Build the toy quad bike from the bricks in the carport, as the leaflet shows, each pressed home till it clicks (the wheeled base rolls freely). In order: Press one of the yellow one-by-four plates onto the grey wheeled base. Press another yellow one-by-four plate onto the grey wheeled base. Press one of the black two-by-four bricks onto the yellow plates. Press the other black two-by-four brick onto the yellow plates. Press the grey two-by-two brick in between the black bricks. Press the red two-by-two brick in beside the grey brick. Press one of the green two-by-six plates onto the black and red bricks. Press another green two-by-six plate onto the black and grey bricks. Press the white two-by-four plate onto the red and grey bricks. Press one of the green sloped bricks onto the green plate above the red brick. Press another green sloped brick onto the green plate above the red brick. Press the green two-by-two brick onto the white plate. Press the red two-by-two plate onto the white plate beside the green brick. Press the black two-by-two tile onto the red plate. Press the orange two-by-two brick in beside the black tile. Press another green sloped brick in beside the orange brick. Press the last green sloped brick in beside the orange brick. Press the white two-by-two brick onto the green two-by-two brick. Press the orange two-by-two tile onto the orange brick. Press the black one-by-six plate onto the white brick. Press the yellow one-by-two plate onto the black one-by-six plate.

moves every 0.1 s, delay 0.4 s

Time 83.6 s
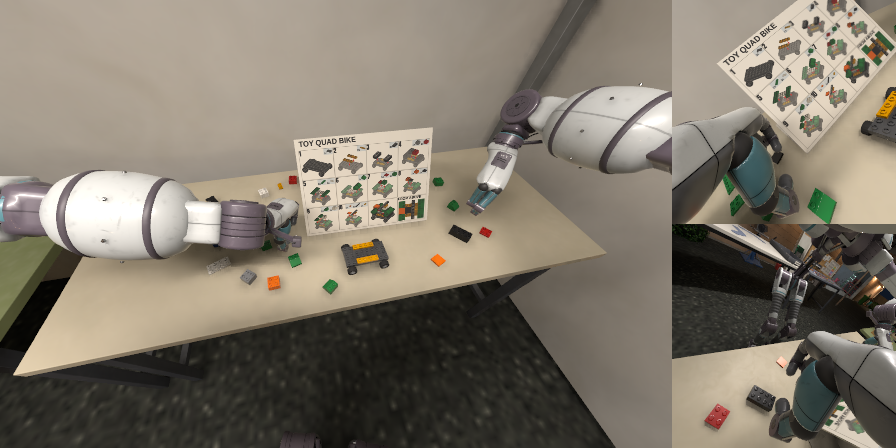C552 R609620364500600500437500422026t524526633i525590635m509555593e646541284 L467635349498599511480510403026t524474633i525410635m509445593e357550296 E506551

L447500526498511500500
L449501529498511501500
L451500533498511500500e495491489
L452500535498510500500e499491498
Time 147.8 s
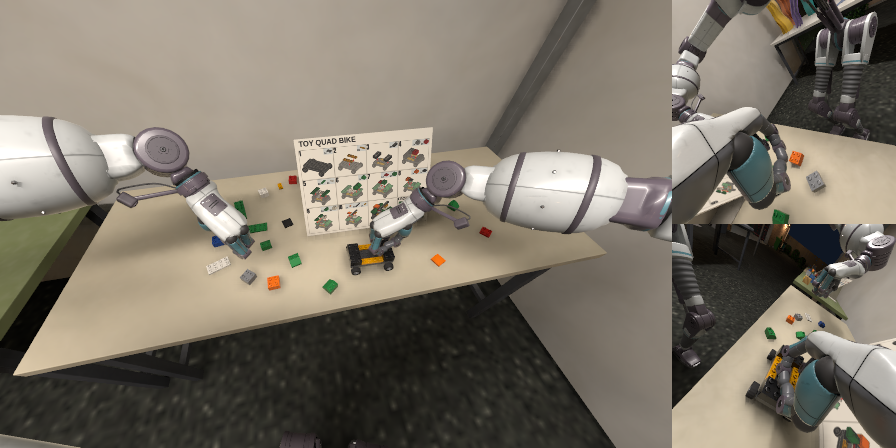C552 R539638340495600499401495485000t525551631i534562632m509554581e648551281 L444619325500600500413500550000t523451631i530435634m509445578e341536273 E506551

Rt503511494i501491495m500501499 Lt501518500i497479500m500500508
Rt502506496i500495497m500501497 L499504501t500516501i497483500m500500508
Rt502501499i500499500
R500499500t501498500i500502501m500500499 L500501500i499497500
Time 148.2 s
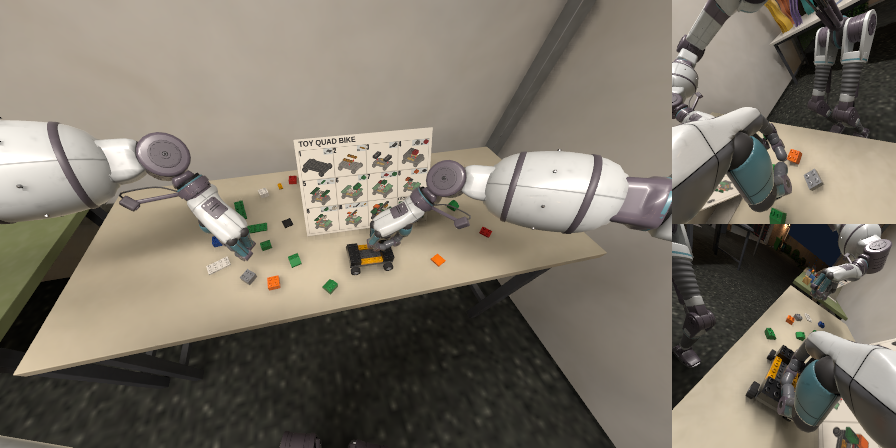C552 R539638340495600499401495485000t523551632i529564634m509556579e648550281 L443623325500600500413500550000t523456632i529429635m509445583e341536273 E506551

R502492500t501499500i500502501m500499504 L495517500t501501500m500500501
R505483501m500498506 L489537501i500501500
R518480506t501501499i500499499m500498506 L488542500
R532481511500500499500t501507496i501494496m500499504e512491485 L491530501
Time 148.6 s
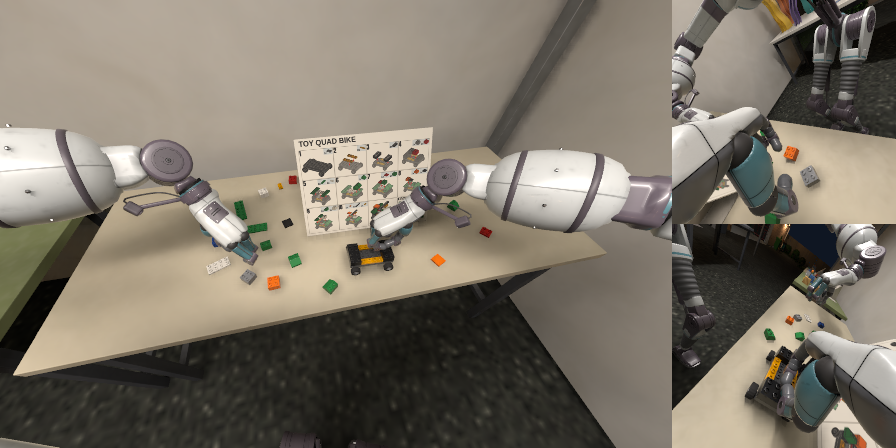C552 R539637340495600499401495485000t523549632i529565634m509557576e648550281 L442626325500600500413500550026t523474634i525409635m509446592e341537273 E506551

R545485514t502512494i502490494m500500501e513490483 L496514500
R551487516500500499500t502509496i502493496m500500496e513491482 L499505500
R552489516500500498500t501503498i499497498m500500496e511494484
R551489517t500498501i497502501m500500496e510495485
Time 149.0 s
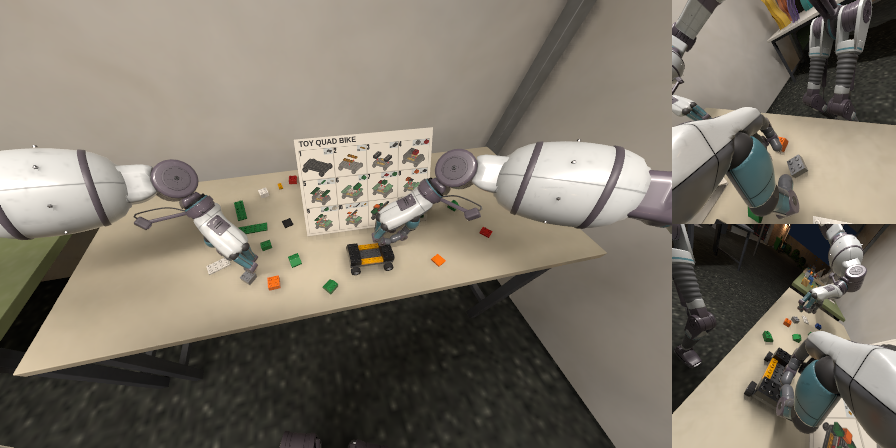C552 R544631341496600499401496485000t524549632i529566634m509555582e651548278 L439638325500600499413500550026t524474633i525409635m509446593e342541274 E506551

R551490517500500498500t500497501i498503501m500501499e509495486
R551490516500500498500i499502501m500501502e507494489
R546490515500500498500t500500499i499500500m500500505 Le501496502
R539492513500500498500t501506497i500494497
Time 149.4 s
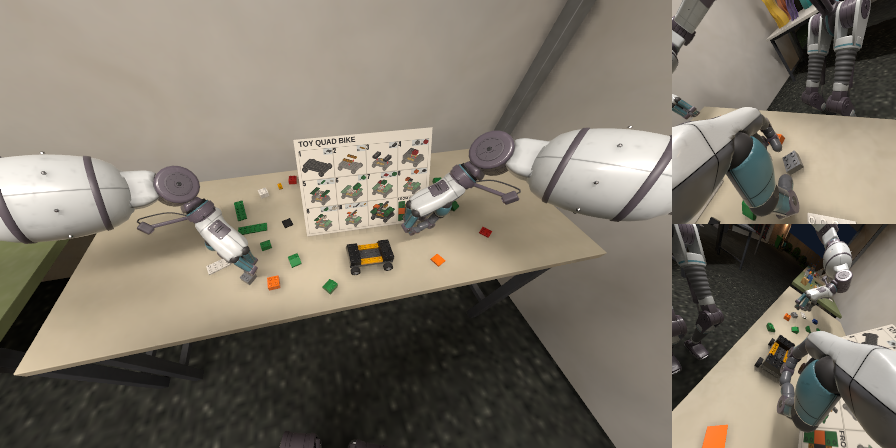C552 R564625347497600500401497485000t524551631i530565634m509555580e656545271 L438641325500600500413500550026t524474633i525410635m509446593e342542274 E506551

R529494510500500498500t502512494i502489494m500500501
R519496506m500501497
R509497503t501505498i500495498m500500496
Rt501500500i496501500m500500497
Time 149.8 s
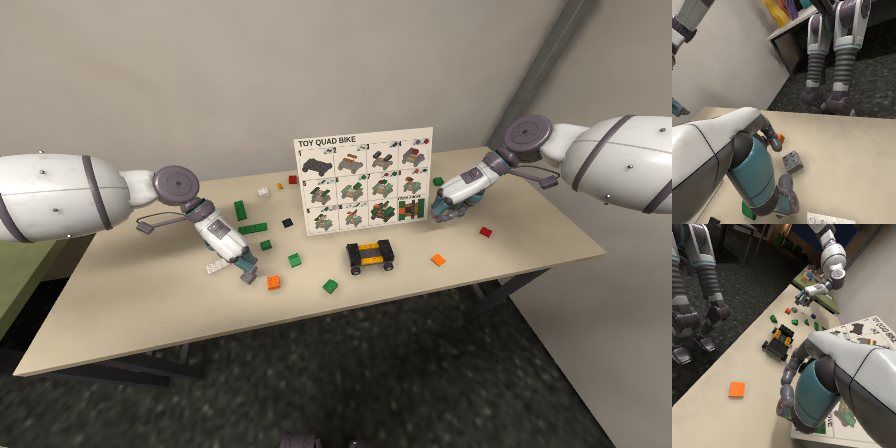C552 R584621353498600500401498485000t523549632i529567635m509555582e659543266 L438640325500600500413500550026t524474633i525410635m509446593e342541274 E506551

Rt500497501i496504502m500501497
R500501500m500500501
Rm500499503
R500500500t500503499i500496498m500499505 L506506496500501500500
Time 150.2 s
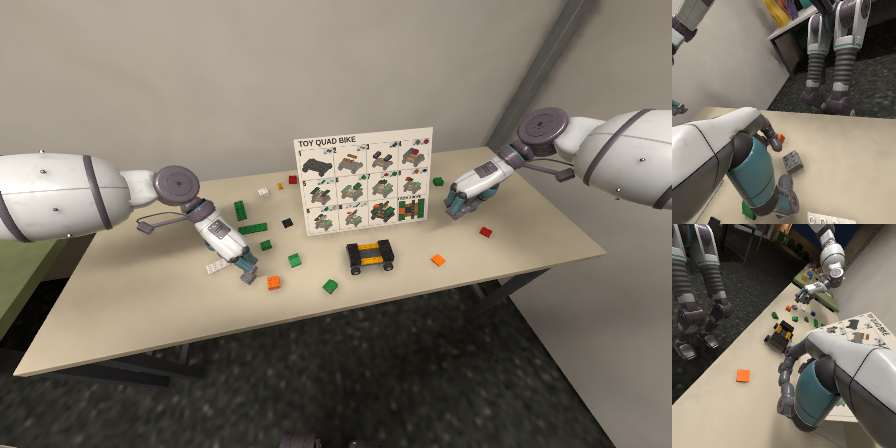C552 R591619356499600500401499484000t524551631i532564634m509555580e660543264 L438641325500600500413500550026t524474633i525410635m509446593e342541274 E506551

Rt501509496i501491495 L512513492
Rt502512494i501488493m500501500 L513518491500501500500
Rt501508496i501493496m500500496 L509519494500501500500
Rt501502499i500498499 L504518497
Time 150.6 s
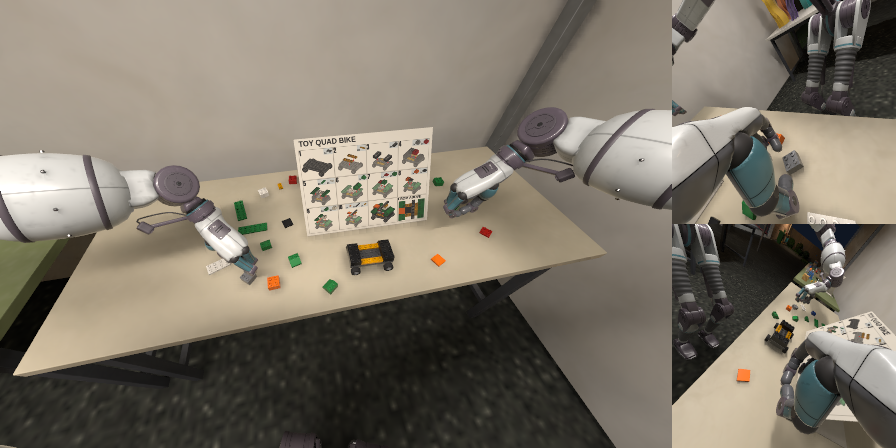C552 R591620356500600500401500484000t524548632i529567635m509555581e659543265 L438641325500600500413500550026t524474633i525410635m509446593e342541274 E506551

Rt500498501i499502501m500500497 L501518499
Rt500497501i499503501m500501499 L500517500
Rm500500502 L500514500
Rt501500500i500500499m500499505 L500509500
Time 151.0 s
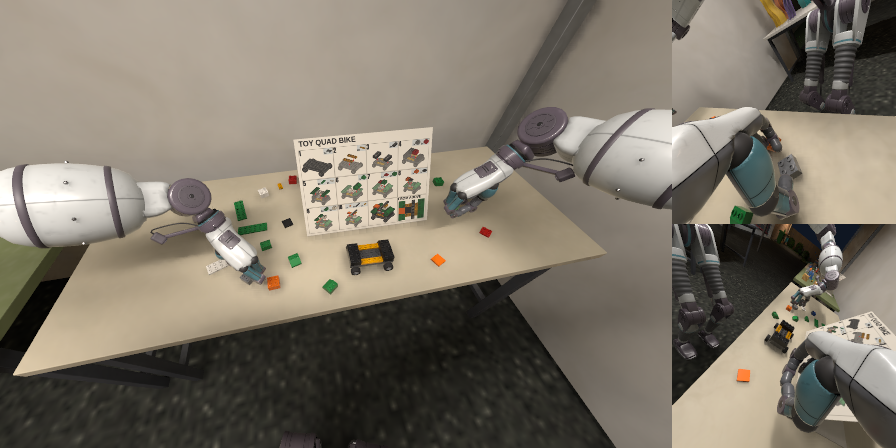C552 R591619356500600500401500484000t523551631i530564634m509555580e659542265 L443648322500600500414500552026t524474633i525410635m509446593e344543278 E506551

Rt502506497i501493496 Li499500501
Rt502512494i502489494m500500501 Lt500499500
Rm500501497
Rt501505498i499496498m500500496 Li499499502
